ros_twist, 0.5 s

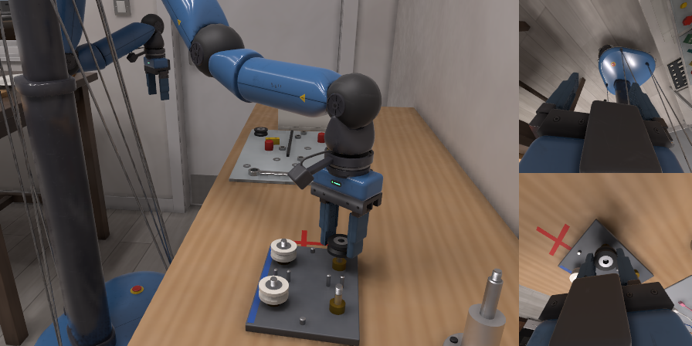R 126 -783 60, 0 1 -100, 14 -99 -1, 40. L 276 250 87, 0 0 -100, 0 -100 0, 94. Base. Camera -328 -1199 427, 54 75 -38, 81 -58 0

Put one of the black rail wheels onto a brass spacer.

right_twist: {linear: {x: 0.001, y: 0.001, z: -0.035}, angular: {x: 0.00, y: 0.00, z: 0.00}}
right_gripper: {position: 0.001}
left_twist: {linear: {x: 0.000, y: 0.000, z: 0.000}, angular: {x: 0.00, y: 0.00, z: 0.00}}
left_gripper: {position: 0.094}
cmd_vel: {linear: {x: 0.000, y: 0.000}, angular: {z: 0.000}}
